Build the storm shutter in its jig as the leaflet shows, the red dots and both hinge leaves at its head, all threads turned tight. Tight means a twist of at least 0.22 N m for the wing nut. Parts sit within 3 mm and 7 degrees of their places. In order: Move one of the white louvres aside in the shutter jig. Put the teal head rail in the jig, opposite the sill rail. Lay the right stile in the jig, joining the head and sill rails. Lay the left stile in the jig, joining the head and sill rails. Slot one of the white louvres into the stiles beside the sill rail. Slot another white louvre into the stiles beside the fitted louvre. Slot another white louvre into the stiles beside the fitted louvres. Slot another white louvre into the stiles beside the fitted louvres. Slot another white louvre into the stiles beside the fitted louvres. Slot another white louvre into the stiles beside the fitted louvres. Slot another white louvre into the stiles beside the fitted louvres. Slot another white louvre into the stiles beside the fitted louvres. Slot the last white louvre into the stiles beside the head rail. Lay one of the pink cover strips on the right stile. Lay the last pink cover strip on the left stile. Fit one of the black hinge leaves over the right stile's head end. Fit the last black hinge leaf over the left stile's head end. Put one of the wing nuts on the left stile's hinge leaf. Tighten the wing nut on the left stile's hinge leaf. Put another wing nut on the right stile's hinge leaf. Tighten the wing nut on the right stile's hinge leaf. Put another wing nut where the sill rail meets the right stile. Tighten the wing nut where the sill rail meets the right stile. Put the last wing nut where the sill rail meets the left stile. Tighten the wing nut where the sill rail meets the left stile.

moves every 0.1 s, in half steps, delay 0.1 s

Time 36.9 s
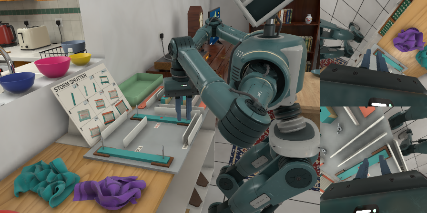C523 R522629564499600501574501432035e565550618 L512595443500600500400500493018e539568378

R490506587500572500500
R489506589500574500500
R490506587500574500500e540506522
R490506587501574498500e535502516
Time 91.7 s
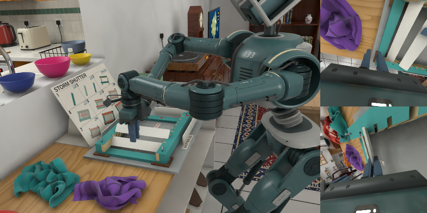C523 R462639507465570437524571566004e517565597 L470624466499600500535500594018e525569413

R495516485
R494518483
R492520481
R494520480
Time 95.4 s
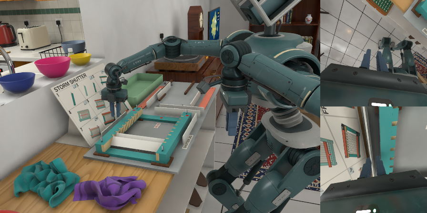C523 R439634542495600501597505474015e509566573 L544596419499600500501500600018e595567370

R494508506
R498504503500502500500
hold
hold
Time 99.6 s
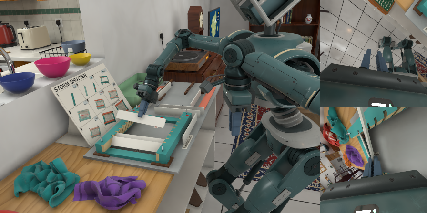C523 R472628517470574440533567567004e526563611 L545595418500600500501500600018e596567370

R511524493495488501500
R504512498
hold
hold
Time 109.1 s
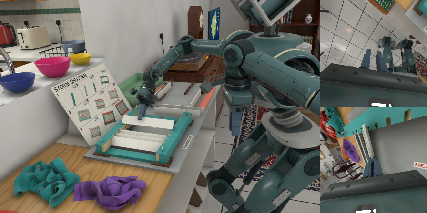C523 R470633524476570433524571566004e531571616 L545595419500600500501500600018e596568370

hold
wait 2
R501502498
R499506497
R499508497
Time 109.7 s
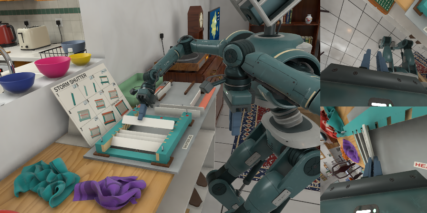C523 R470633524476570433523571566004e530571616 L545595418500600500501500600018e596568370

R498508499
R499508497
R499508495
R497508493
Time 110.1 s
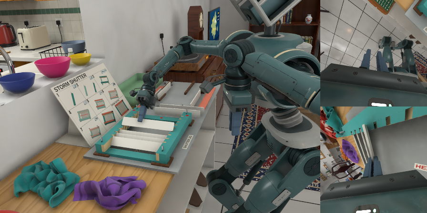C523 R470635524476570433524571566004e530572615 L545595418500600500501500600018e596568370

R496512491
R495516485
R495520481
R494520480
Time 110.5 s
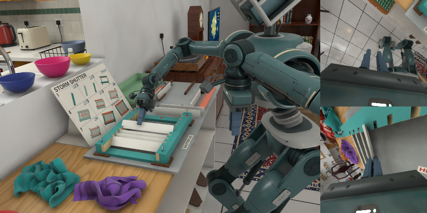C523 R469638521476570433524571566004e528573613 L545595418500600500501500600018e596568370

R492520481
R493518484
R497514486
R496510491
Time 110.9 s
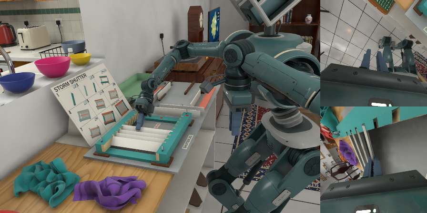C523 R468642517476570433524571566004e525576609 L545595418500600500501500600018e596568370

hold
hold
hold
R500500500500500500514
hold
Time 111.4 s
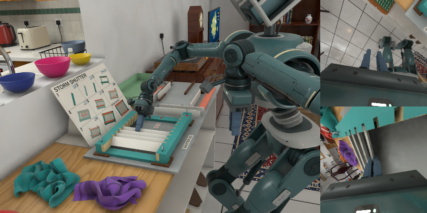C523 R467643516476570433524571566004e524576608 L545595418500600500501500600018e596568370

hold
R500500500
R501496503
R502492508
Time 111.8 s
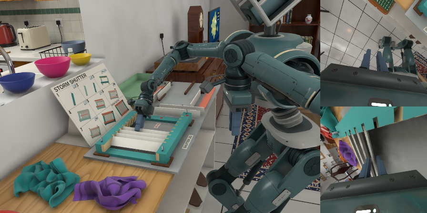C523 R467643516476570433524571566018e524576608 L545595418500600500501500600018e596568370

R504482516500502500500
R507472527503504499500
R499468532509512496500
R485470528517526491500e493434491
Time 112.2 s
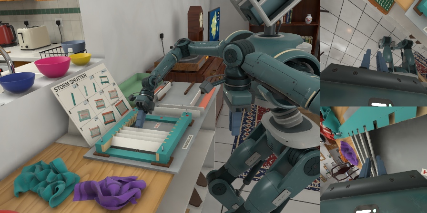C523 R468638521475571434526570566018e527574611 L545595419500600500501500600018e596568370

R469476524525540485500e478416466
R459480522531552479500e468414441
R452484522534560474497
R450482521532564470500
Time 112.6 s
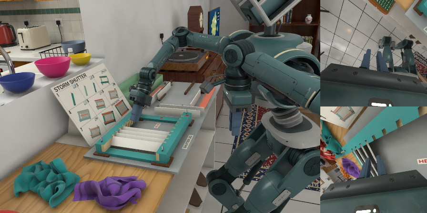C523 R462634526467585459554553566018e523558605 L545595418500600500501500600018e596568370

R453482521529564468500
R458482519523562465500
R460480516520560463500
R465482512515558463500
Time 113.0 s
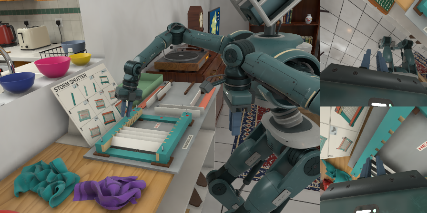C523 R452630530479597490589524539015e515552588 L545595418500600500501500600018e596568370

R473486507510548468500
R483490506504532477500
R490494505503518488500
R493496503500508496500
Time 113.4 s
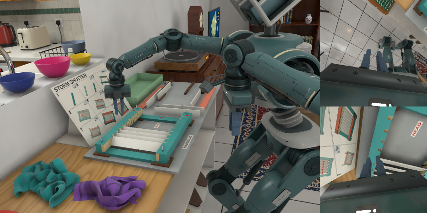C523 R447627532498600499599502511015e510556572 L545595418500600500501500600018e596568370

R497498501
hold
hold
B500498496
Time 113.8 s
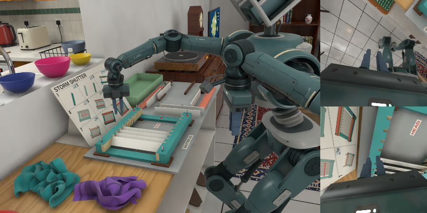C523 R446626532499600499600501509015e510557571 L545595418500600500501500600018e596568370

B499494485
B497488469
B495482453
R501500503500500500500 B493477441
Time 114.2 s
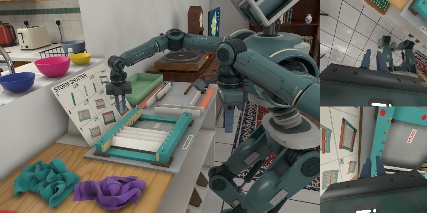C523 R449626545499600500600501503015e513557577 L540596425500600500507500600018e591568372

B493474433
R500500500 B492472429
B492472429
B493475435
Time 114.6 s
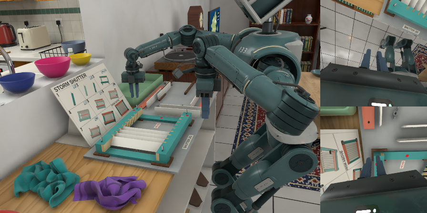C523 R462626586499600500599501484015e531557603 L529595451500600500526500596018e568568388

B494478443
B495483456
B497489472
B499496488
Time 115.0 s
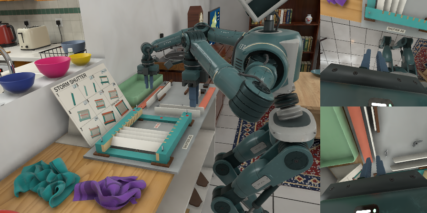C523 R478626615498600500595501469015e551557624 L523595472500600500541500591018e551568405

hold
hold
hold
hold
